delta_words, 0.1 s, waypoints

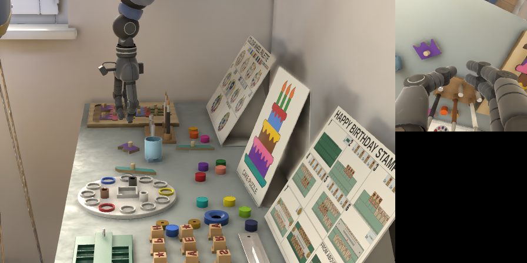R -199 567 1898, 0 100 1, -39 -1 92, 16, tips 0 -20 177, 15 18 178, -15 18 178. Camera 648, 1 31 95, 100 -2 0

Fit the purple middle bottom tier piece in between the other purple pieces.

R right 42 down 14 near 83 tipnear 1 cw 19 open 1t500500500i500500500m500499500
